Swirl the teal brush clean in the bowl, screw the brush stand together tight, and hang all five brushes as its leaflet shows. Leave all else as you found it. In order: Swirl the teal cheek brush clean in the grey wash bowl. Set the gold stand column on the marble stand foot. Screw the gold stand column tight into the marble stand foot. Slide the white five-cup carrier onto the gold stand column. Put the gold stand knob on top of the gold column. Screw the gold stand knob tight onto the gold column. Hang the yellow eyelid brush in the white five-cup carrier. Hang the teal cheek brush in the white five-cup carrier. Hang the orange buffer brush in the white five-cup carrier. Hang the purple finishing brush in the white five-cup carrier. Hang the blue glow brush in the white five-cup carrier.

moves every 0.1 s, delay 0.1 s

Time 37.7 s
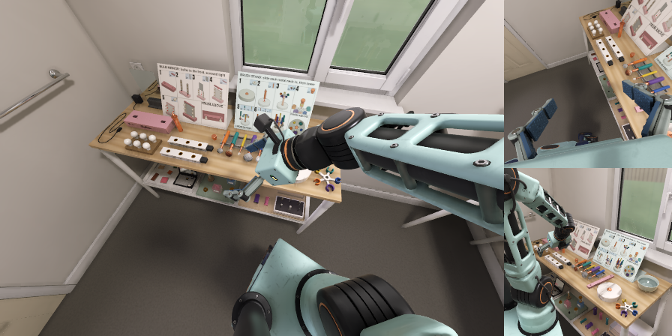C556 R490595311438573527535495594138e547496219 E534557

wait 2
B500503501
B500506502
B500509504
B500511505
B500514506
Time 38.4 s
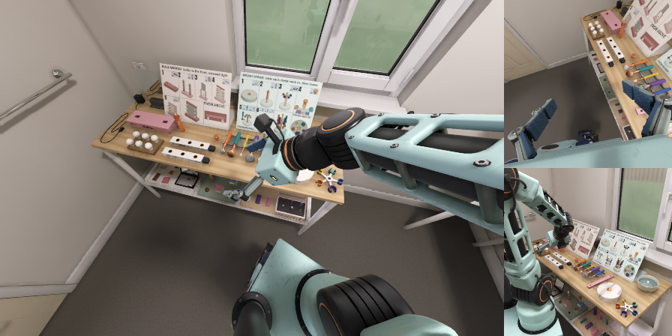C556 R490595311438573527535495594138e548496219 E534557

B500516507
B500519508
B500522508
B500524509
B500526511
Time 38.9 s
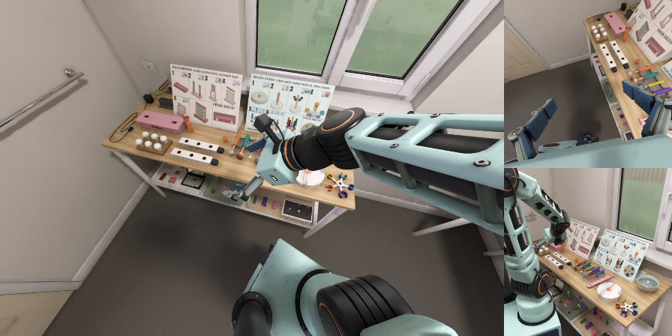C556 R490595311438573527535495594138e548497218 E534557

B500528512
B500530512
B500532513
B500533514
B500534514
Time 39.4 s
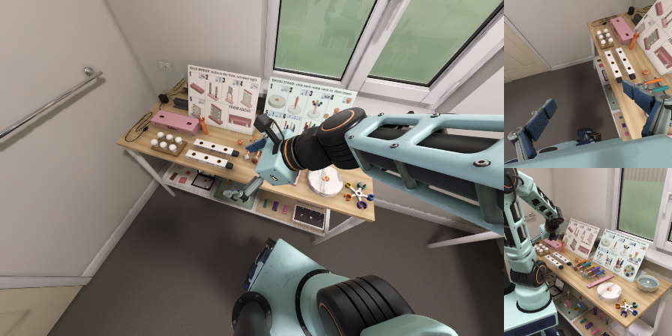C556 R490595311438573527535495594138e547496219 E534557

B500536515
B500537515
B500538516
B500539516
B500540516
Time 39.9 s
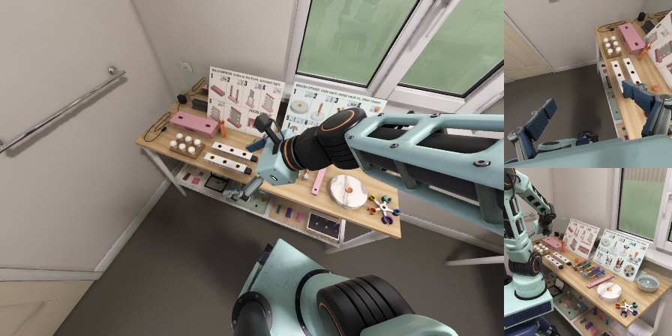C556 R490595311438573527535495594138e549496218 E534557

B500540516
B499539516
B499539517
B500539516
B500539516
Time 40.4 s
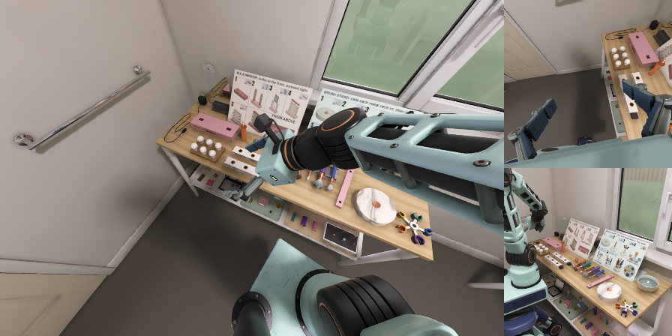C556 R490595311438574527535495594138e548496219 E534557

B500538516
B500537515
B500536514
B500535514
B500534514
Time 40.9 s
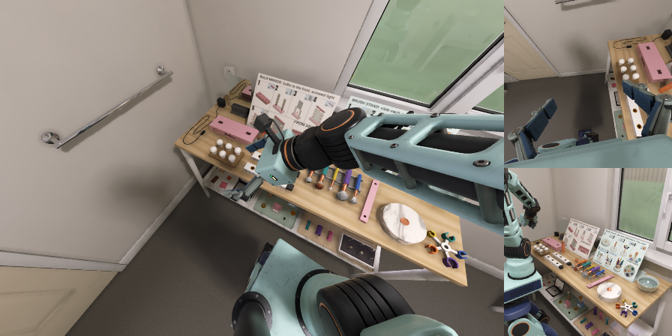C556 R490595311438573527535495594138e548496219 E534557

B500532514
B500530513
B500527511
B500525510
B500524510
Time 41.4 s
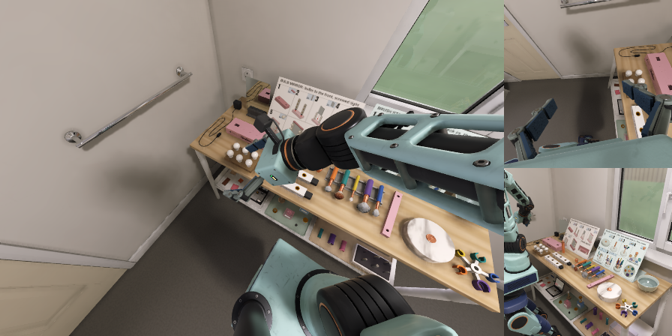C556 R490595311438574527535495594138e548496219 E534557

B500522509
B500519508
B500516507
B500513505
B500511504
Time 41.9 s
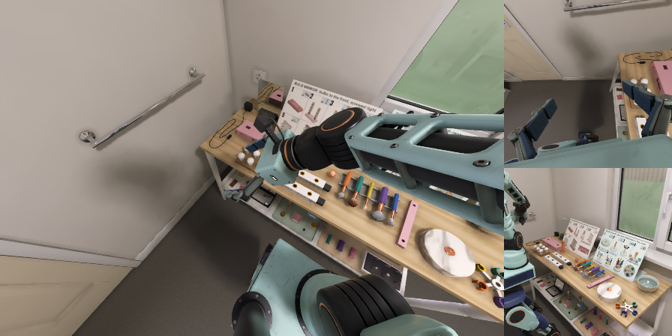C556 R490595311438573527535495594138e548496219 E534557

B500509503
B500506503
hold
hold
hold
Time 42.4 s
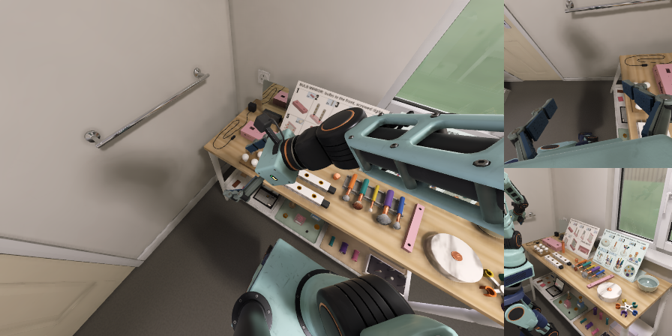C556 R490595311438573527535495594138e548496219 E534557

R500502500
R500508500e500508500
R500515500e500517499
R500521500e500521500
R500526500e500520504
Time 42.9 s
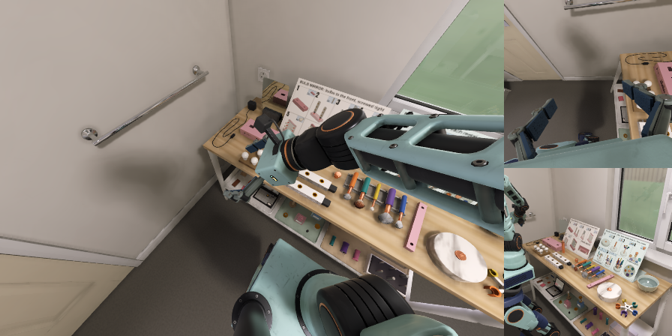C556 R490596311438573527535495594138e547496220 E534557

R500526500e500519504
R500521500e500520501
R500518500e500520499
R500519500e500520499
R500519500e500520500
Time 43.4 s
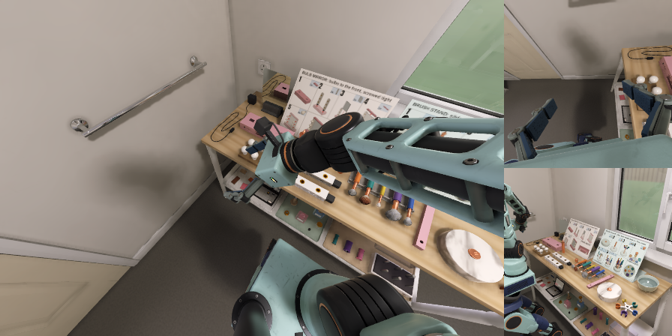C556 R490597311438573527535495594138e547496220 E534557

R500519500e500520499
R500520500e500520500
R500518500e500520499
R500512500e500520495
Re500512496
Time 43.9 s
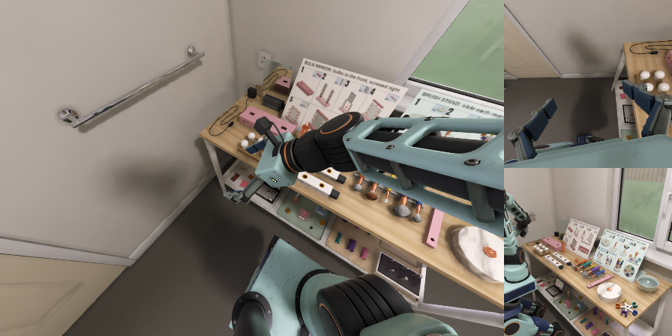C556 R490596311438573527535495594138e547496219 E534557

hold
hold
R500502500
hold
E497499
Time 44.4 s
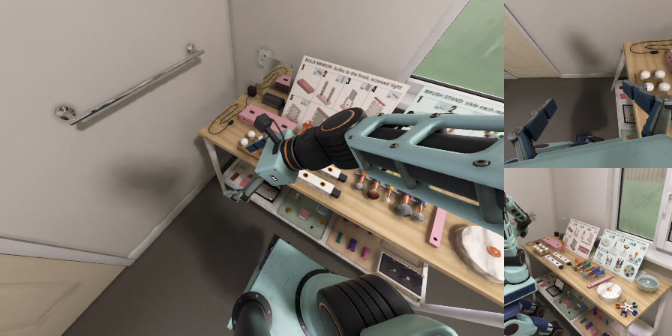C556 R490595311438573527535495594138e547496219 E534557

E480496
E451491
E417485
E388479
E371475
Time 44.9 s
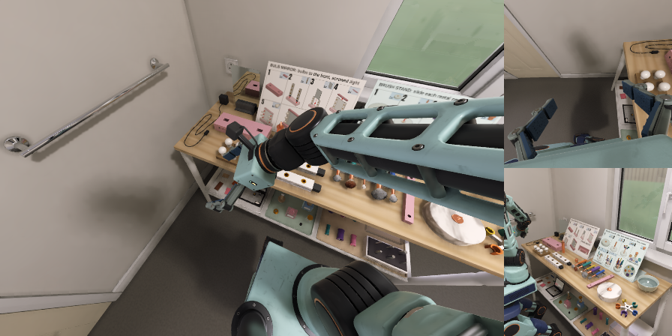C553 R468596304433573508506495600138e549497233 E517554

E368475
E381477
E408483
E445489
hold
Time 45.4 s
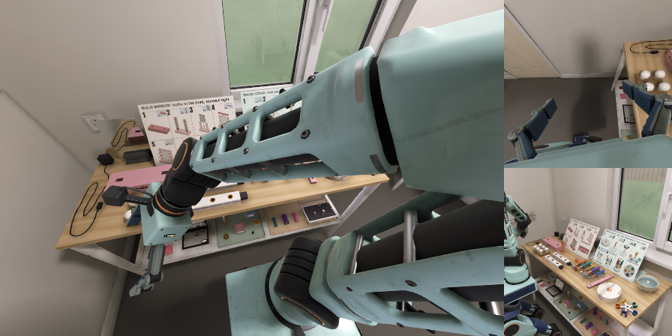C547 R433599273440573469450495586138e540500259 E484547

hold
hold
hold
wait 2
R510500521502494499460
R520500542503488498460
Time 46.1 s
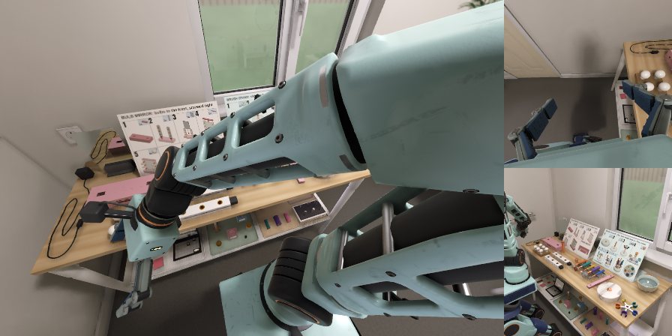C546 R432599270441573467447495585138e539500260 E482547

R524500552503487498460
R524501551504487498460
R525502551504486498460
R525502552504486497460
R524502551504486497460
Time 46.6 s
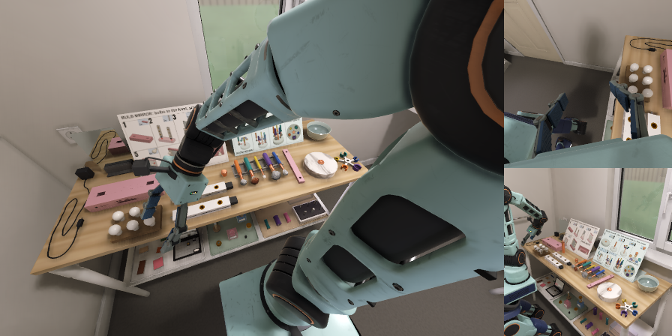C546 R445599298453577458427492567082e523498270 E482547

R525503551504486497461
R525504552504486497500
R524504551504486498500
R524505550504486498500e469512532
R525506550504487497500
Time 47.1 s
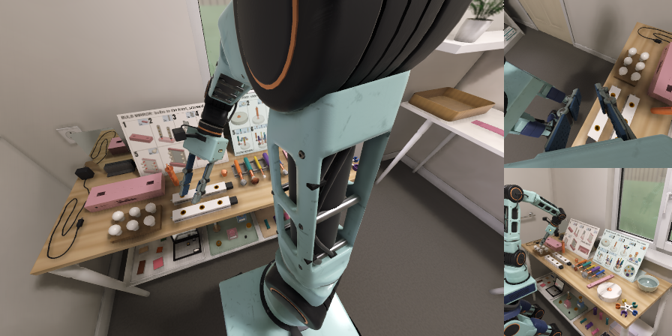C546 R458600326467582453411491545035e505502287 E482547

R524507549504487497500
R524507551504486498500
R524509550504486498500
R524511549504486498500
R524512548504487498500
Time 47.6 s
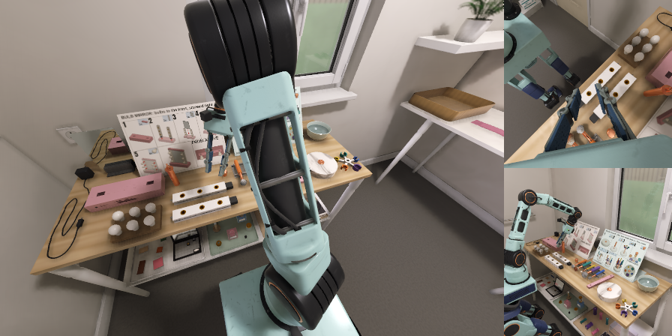C546 R471604353483586452403492521035e495513308 E482547

R524513549504487497500
R523516548504486498500
R522519548505486498500
R523522546505486498500
R522525544504486498500
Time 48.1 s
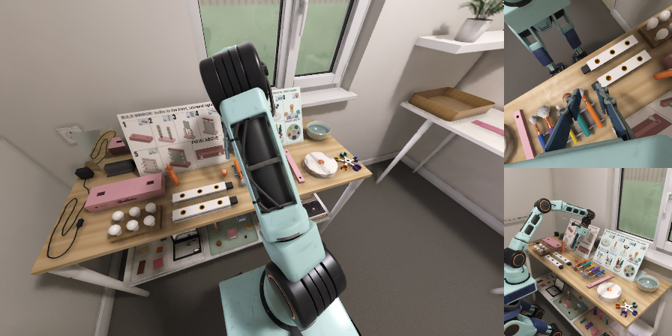C546 R484612379498589455400495495035e493529328 E482547

R521530542504487498500
R518533537505487498500
R514529527505489498500
R508521516503492499500e496515508
R503511508502495500500
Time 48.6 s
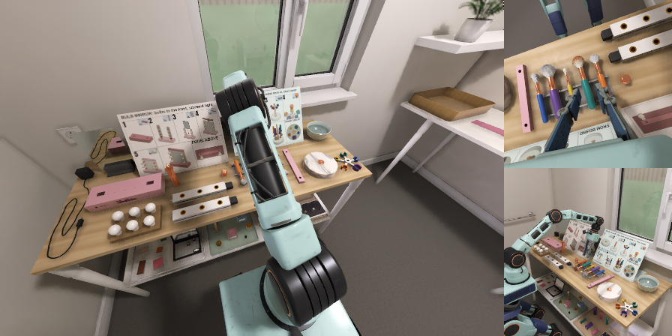C546 R494627398511592461404499472035e493545340 E482547

hold
hold
hold
R500500500
hold
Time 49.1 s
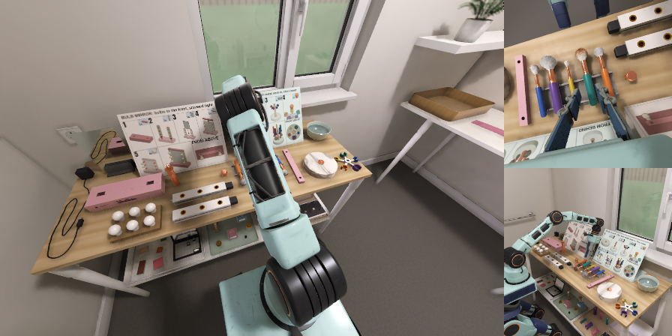C546 R494629399512592463405500469035e493545340 E482547

hold
R500516497
R499532495
R499538495
R500532497
R501521498
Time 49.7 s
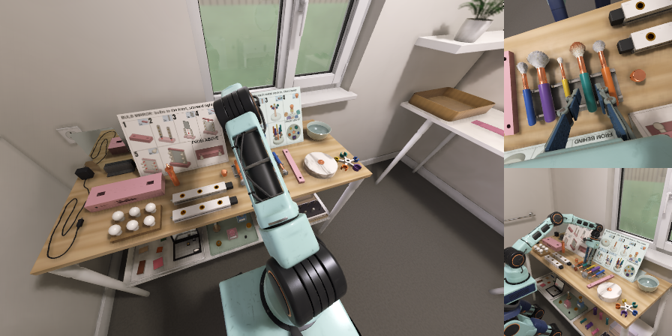C546 R494643397512592462405500469035e491548341 E482547

R501511499
R500504500
hold
hold
R500500500500500500465
hold
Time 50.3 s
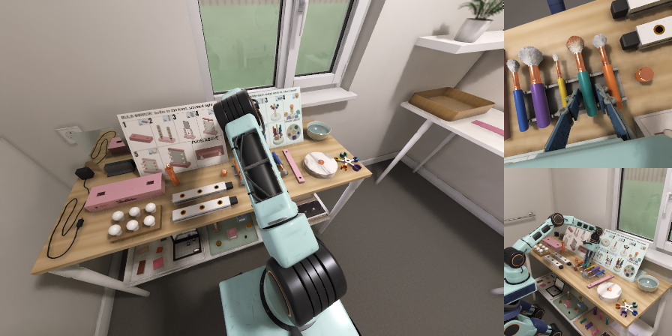C546 R494646397512592463405500469035e491549341 E482547

hold
hold
hold
hold
hold
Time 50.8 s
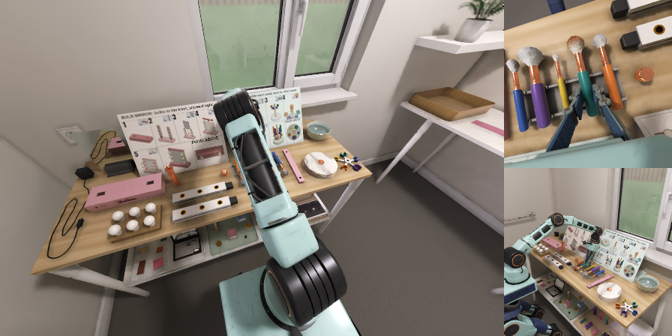C546 R494646397512592463405500469021e491549341 E482547

hold
R500487500
R502474501502500500500
R514465507508500502500
R527463514513501504500
R536462518516501505500
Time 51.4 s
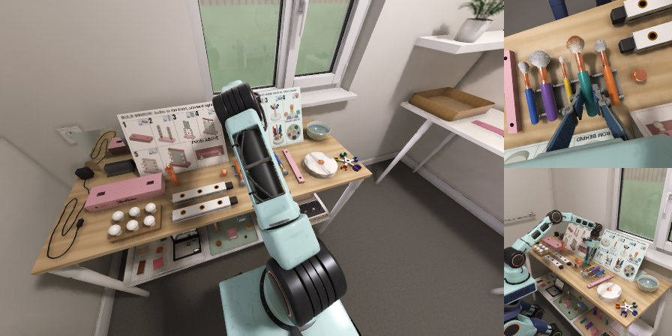C546 R498635399510595470405500469021e495537335 E482547

R537466519517501504500e518465477
R540468520517501504500e519469478
R542471520517501504500e522473480
R543473521517501504500
R543475521517500504500
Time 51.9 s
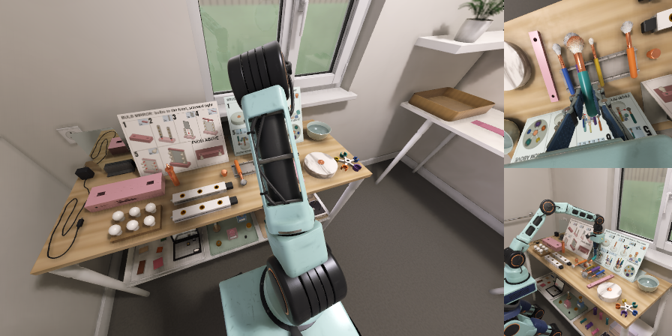C546 R520617410501600502404501472021e507521325 E482547

R544477522518500504500
R546480522518501504500
R546481522517501505500
R546482523517501505500
R547484524517501505500
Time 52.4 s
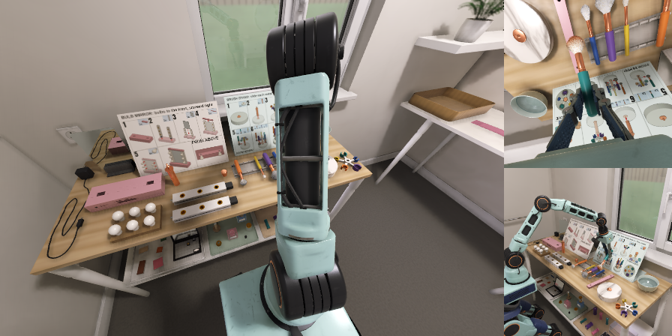C546 R544606422492594533404501473021e522515319 E482547

R547485524518501504500
R548487524518501504500
R547488524518501505500e532507503
R547491525518501505500e534511506
R547493526518501505500e538515507
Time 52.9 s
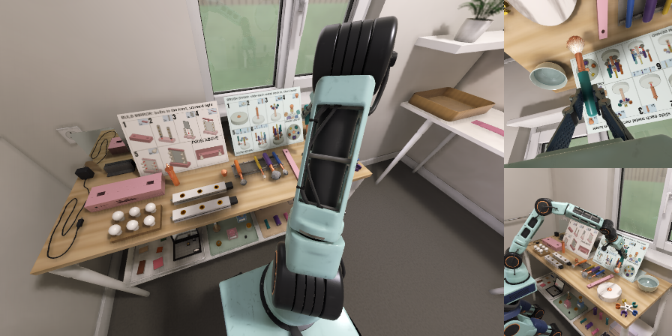C546 R568599434486579559403501475021e536516319 E482547

R547495527518501505500e541520509
R546497528518501505500
R545501530518501505500
R543504530518501504500
R532507525516501504500
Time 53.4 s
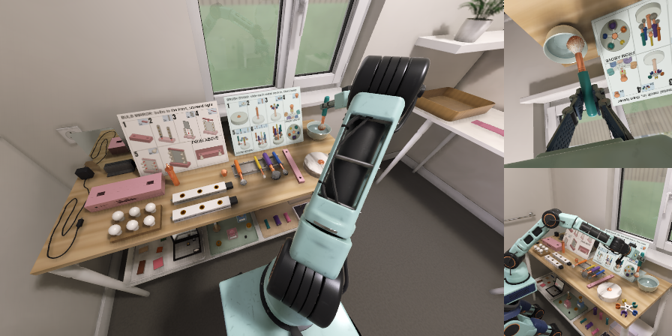C546 R593597448481555581403500477021e558529325 E482547

R519506517512501503500
R507503509507500502500
hold
R499500501
hold
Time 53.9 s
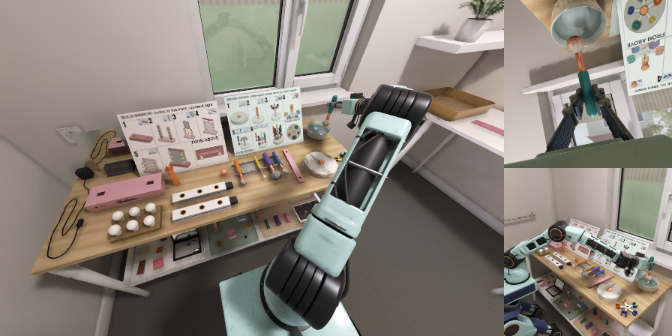C546 R603599456479539590403500477021e569540327 E482547

hold
hold
hold
R499500500
hold
R499500500
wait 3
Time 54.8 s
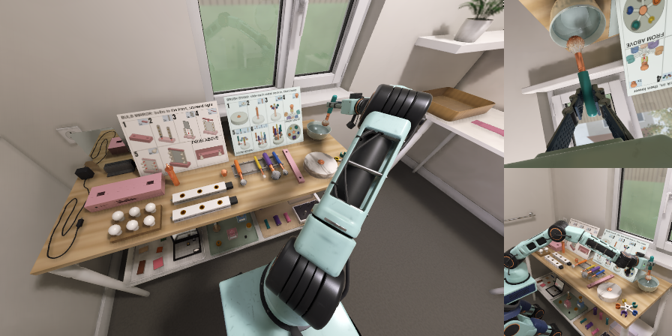C546 R603599456479539590403500477021e569540327 E482547

R497519512
R495538523
R494546525
R495537517
R489523505
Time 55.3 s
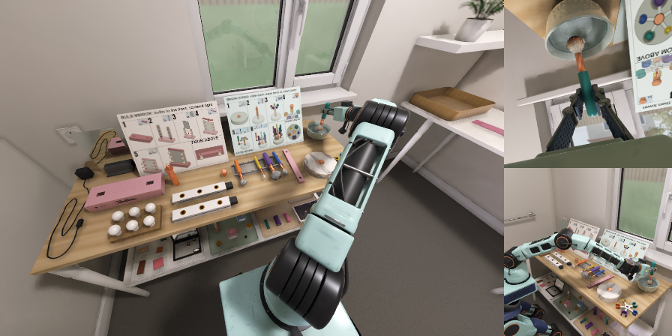C546 R601614464478539589403500477021e570551333 E482547

R484514495
R489505484
R502502477
R515500481
R522500490
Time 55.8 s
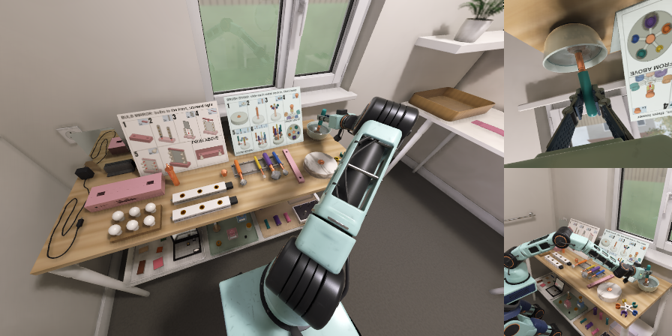C546 R599619458480539590403500478021e572548331 E482547

R523501503
R520501514
R508500522
R498500524
R486500519
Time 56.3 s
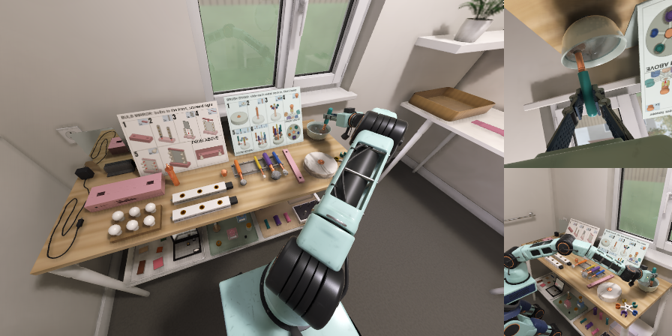C546 R606619465478540589403500477021e574560335 E482547

R479500510
R476498498e489479498
R481499486500501500500e492472492
R491500478
R502500475
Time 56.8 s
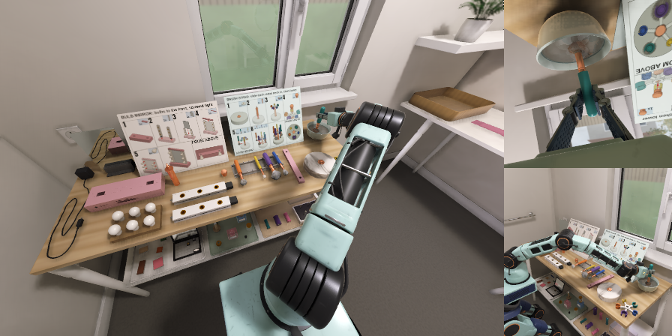C546 R596619462481539590402500479021e570550333 E482547

R514500481
R522500490
R524501503
R520501514
R509500522
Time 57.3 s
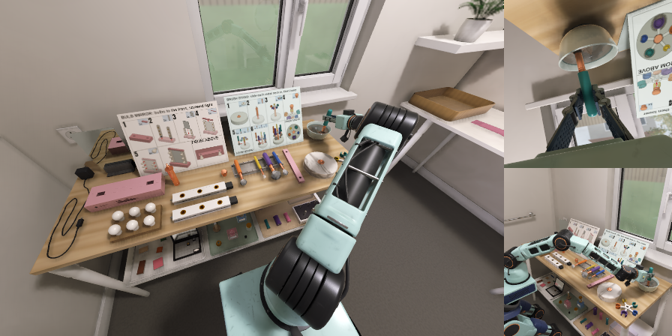C546 R606619460479539589403500477021e574554333 E482547

R497500524
R486500519
R478500511
R477498498
R481499486
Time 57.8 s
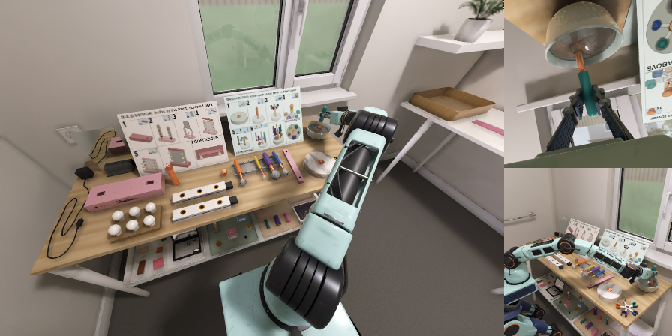C546 R600619468480539590402500478021e571558337 E482547

R491499477
R502500475
R515501481
R522501490
R524500503
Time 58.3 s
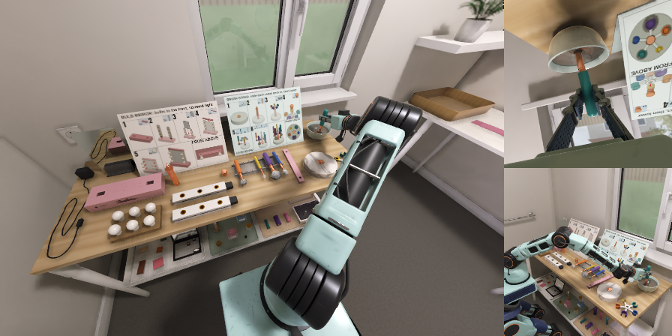C546 R601619457480539590402500478021e573549330 E482547

R520500514
R509501522
R498500525
R486500520
R478500510
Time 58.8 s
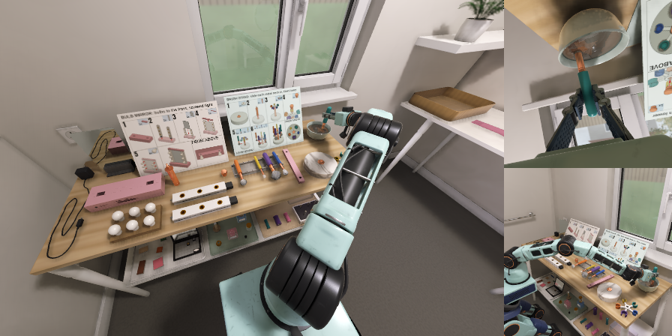C546 R604620467479540589403500478021e572560336 E482547

R477498497
R481499485
R491500477
R502501476e502482489
R514500482
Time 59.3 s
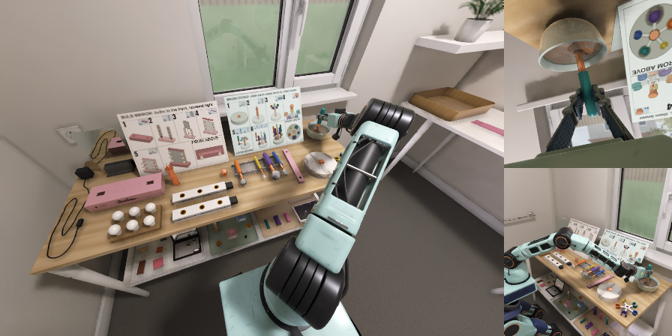C546 R597619460480539590402500479021e571548331 E482547

R523500490
R525501502
R519501514
R508500523
R497500525
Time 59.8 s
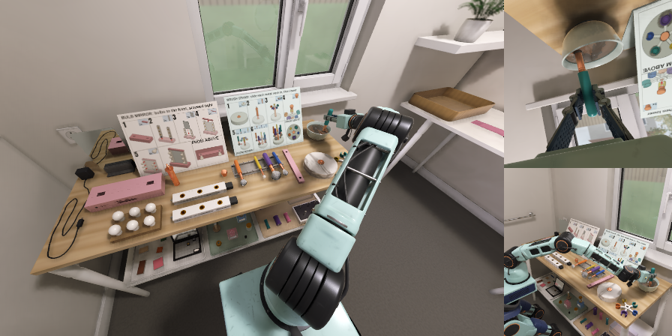C546 R606620463479539589403499477021e574558334 E482547

R486500519
R479499510
R477498497
R480500485
R491500477
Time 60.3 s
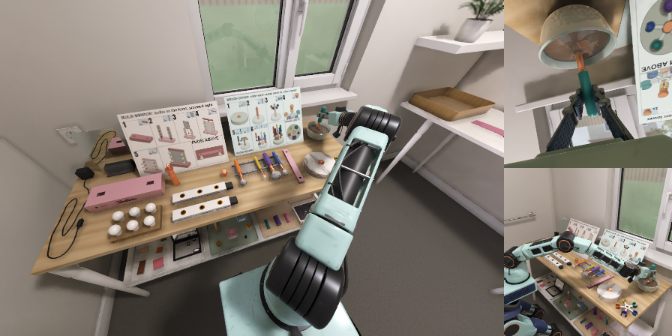C546 R597620465480539590402500479021e570553334 E482547

R503500476
R515500481
R522501490
R523500503
R520500514
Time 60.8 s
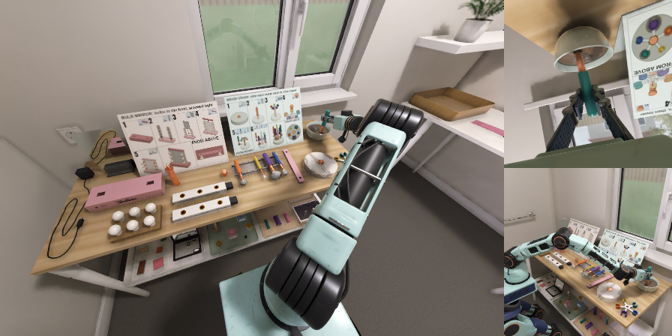C546 R604619458479539590403500478021e574551331 E482547

R509500522
R497500525
R486500520
R480500511
R485499504
